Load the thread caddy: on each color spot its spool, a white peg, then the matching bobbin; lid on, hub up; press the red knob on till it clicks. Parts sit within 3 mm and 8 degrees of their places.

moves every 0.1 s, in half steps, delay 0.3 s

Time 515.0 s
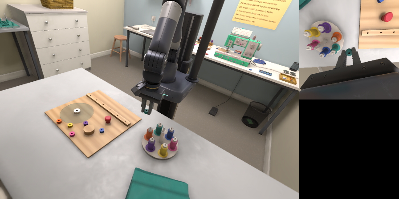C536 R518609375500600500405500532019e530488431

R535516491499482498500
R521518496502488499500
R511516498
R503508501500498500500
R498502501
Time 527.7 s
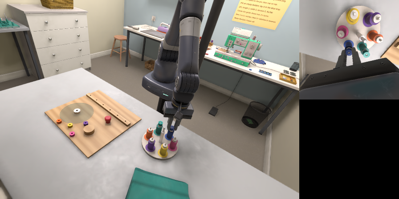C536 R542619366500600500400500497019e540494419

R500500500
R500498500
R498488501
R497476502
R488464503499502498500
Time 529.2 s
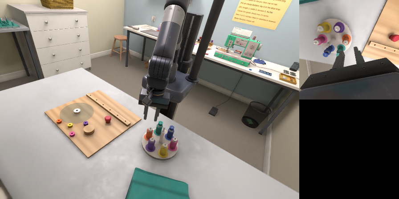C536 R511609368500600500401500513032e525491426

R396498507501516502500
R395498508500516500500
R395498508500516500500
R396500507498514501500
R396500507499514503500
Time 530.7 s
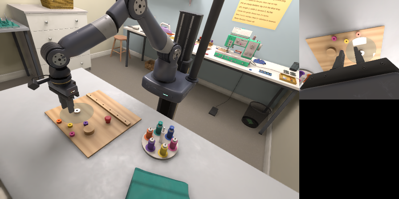C536 R426614373501600500416501554032e480519423

R491534501
R498522501
R501510502
hold
R501500502
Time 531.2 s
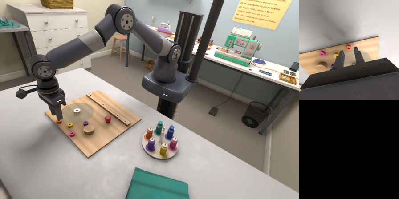C536 R417626373500600500419500558032e475529421

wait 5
R503498501
hold
hold
hold
R501506502
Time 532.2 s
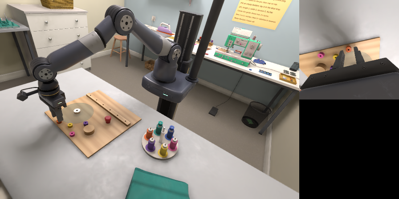C536 R417627373500600500419500558032e475529421

R503516501
R503522501
R501520502
R501514502
R501508502500502500482
R501504502
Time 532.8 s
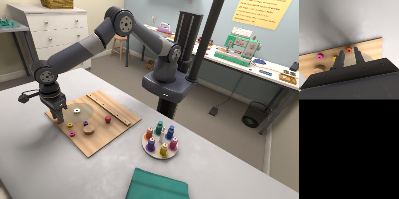C536 R418631373500600500419500558032e474531420

hold
R501500502
hold
R501500502500500500494
hold
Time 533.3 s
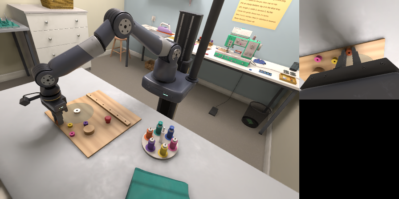C536 R417632373500600500419500559019e474532420

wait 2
R501490502
R501478502
R504458499
R512440499500498500500
R531428499500496500500
R551426497500494500500
R573436494499490498500
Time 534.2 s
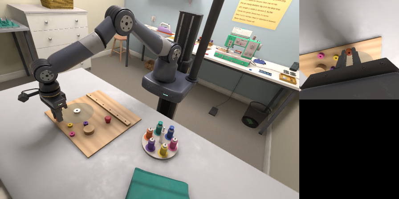C536 R419625373500600500419500558019e476527421

R591450492499488498500
R598468492500488500500
R605480492500488500500
R605490492500488500500
R605494492500486500500
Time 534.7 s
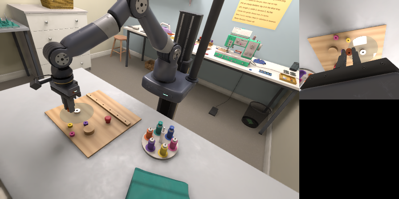C536 R441609371499600500413500550019e490509424

R605496492501486497500
R605498492501488497500
R605498492500488500500
R607498491500486500500
R605498492499486498500
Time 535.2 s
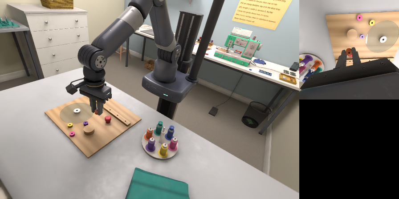C536 R467609368500600500408500540019e505499424

R605498492499486498500
R605498492500486500500
R603500492500488500500
R595504492499488498500
R585508494499490498500
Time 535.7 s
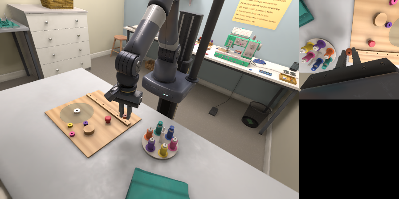C536 R496608366499600500404499528019e520494424

R567514496500492500500
R548518497500494500500
R528518498
R513514501501498497500
R501508502
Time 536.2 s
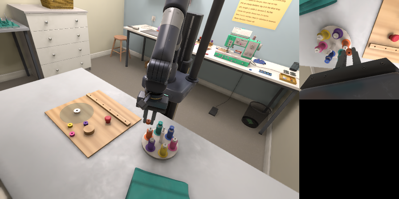C536 R517612363499600500402499519019e529493422

R498504501
hold
hold
hold
hold
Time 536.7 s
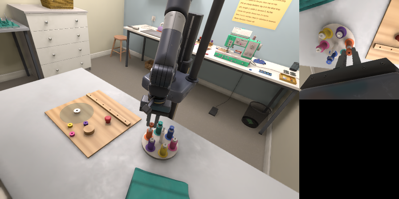C536 R519614363500600500402500519019e529494421

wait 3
R498500504
R498504504
R499508503
R499510503
R499510503
R498510501
R498512501
R498500501
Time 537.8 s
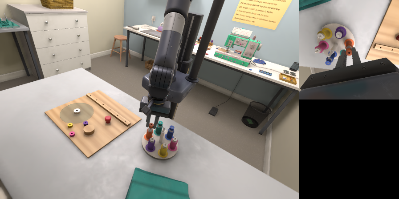C536 R519616364500600500402500519019e529495420

R499498503
hold
hold
hold
hold
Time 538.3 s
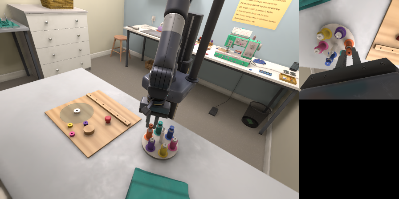C536 R518616363500600500402500519019e528495420

hold
R501500502
R501502502
R499504503
R498504501
R498504501
R499504503
R499504503
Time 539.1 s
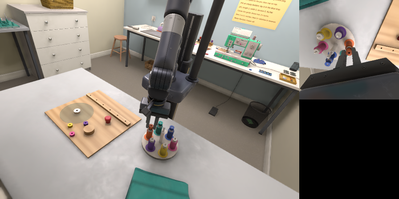C536 R519617363500600500402500519019e528495419

hold
R499502503
R499504503
R499504503
R500504500
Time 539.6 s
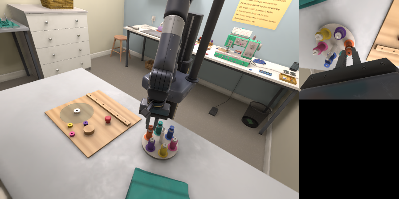C536 R519618363500600500402500519019e528496418

R501504502
R499506503
R499504503
hold
hold
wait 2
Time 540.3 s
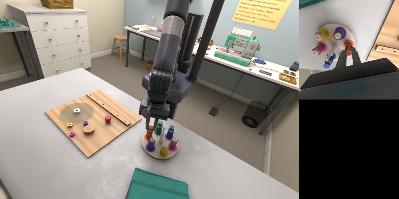C536 R519619363500600500402500519019e528496418

hold
R501502504
R502504503
R503504501
R503504501500500500500
R500504500
R497502499
hold
R498504501
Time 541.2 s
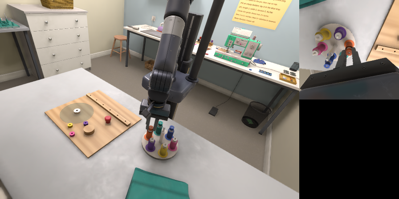C536 R519619363500600500402500519019e528496418

R497504502
R495504503
R496504505
R497504507
R498504508
R500504507
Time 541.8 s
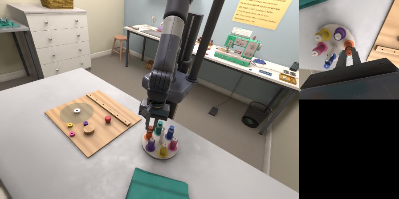C536 R518619363500600500402500519019e528496418

R502504506
R504504507
hold
R503502505
R503504505
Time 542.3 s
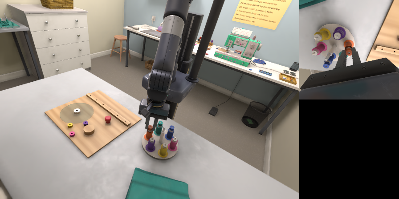C536 R518619364500600499402500519019e528496418

R505504504
R507504503
R504504502
R503504501
R504504499
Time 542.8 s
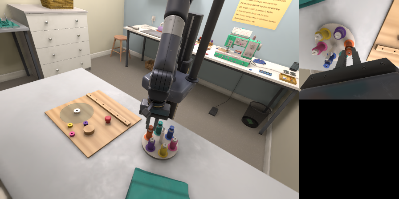C536 R519619364499600499402500519019e529496418

R503504498
R500504500
R499504498
R499504498
R497504499
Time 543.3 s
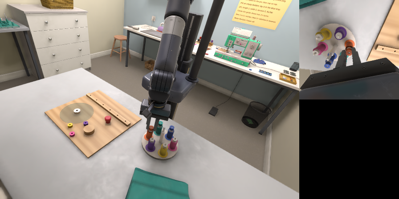C536 R519619363500600500402500519019e529496418

R497502499
R496502498
R496504501
R495504503
hold
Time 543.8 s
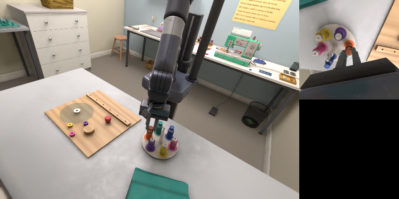C536 R519619363500600500402500519019e528497417

R497502499
R500502500
hold
R498504501
R498504501
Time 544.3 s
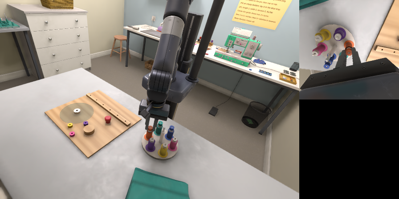C536 R518619363500600500402500519019e528497418

hold
R496504505
hold
R496504508
hold
R500504507
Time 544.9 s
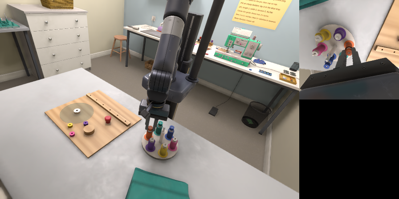C536 R518619363500600500402500519019e528496418

R500504507
R500504507
R501502509
R501504509
R503504508
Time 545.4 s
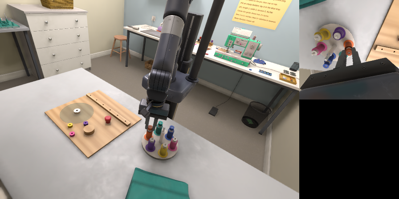C536 R518619364500600499402500519019e528496418

R504504507
R504504507
hold
R504504507
R506504506
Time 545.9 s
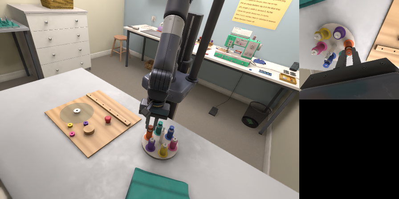C536 R519619364500600499402500519019e528496419

R506504506
R505504504
R504504502
R506504501
hold
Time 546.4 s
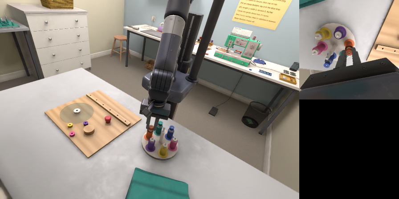C536 R519619364499600499402500519019e529496419

R503504501
R502504499
R501504497
hold
R500504500
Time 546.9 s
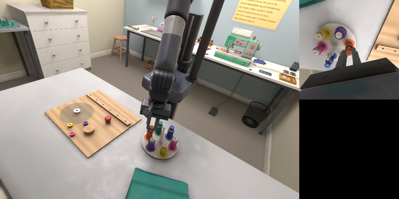C536 R519619363500600500402500519019e529496418

R499504498
R497504499
R497502499
R496502501
R500504500
